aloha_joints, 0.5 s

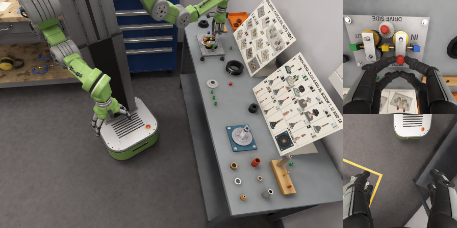R joints -6 -39 96 55 119 149 35, 430 -160 974, 0 0 -100, 0 100 0, 126, tips 18 -74 147, 18 74 147, -18 74 147, -18 -74 147. L joints 88 28 15 62 48 -133 -66, 97 722 875, 0 0 -100, -89 45 1, 12, tips 19 15 146, 18 -14 146, -18 -6 143, -18 6 143. Torso joints 745. Base. Camera 950 -231 1761, -45 32 -83, 56 83 2
[1.537, 0.481, 0.270, 1.084, 0.846, -2.314, -1.157, 0.10, 0.019, 0.015, 0.146, 0.018, -0.014, 0.146, -0.018, -0.006, 0.143, -0.018, 0.006, 0.143, -0.101, -0.673, 1.679, 0.965, 2.083, 2.600, 0.608, 1.00, 0.018, -0.074, 0.147, 0.018, 0.074, 0.147, -0.018, 0.074, 0.147, -0.018, -0.074, 0.147, 0.745, 0.000, 0.000, 0.000]

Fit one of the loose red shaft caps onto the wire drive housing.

[1.538, 0.481, 0.260, 1.084, 0.833, -2.294, -1.171, 0.00, 0.019, 0.007, 0.144, 0.018, -0.003, 0.142, -0.018, -0.001, 0.141, -0.018, 0.001, 0.141, -0.100, -0.673, 1.679, 0.965, 2.083, 2.600, 0.608, 1.00, 0.018, -0.074, 0.147, 0.018, 0.074, 0.147, -0.018, 0.074, 0.147, -0.018, -0.074, 0.147, 0.744, 0.000, 0.000, 0.000]
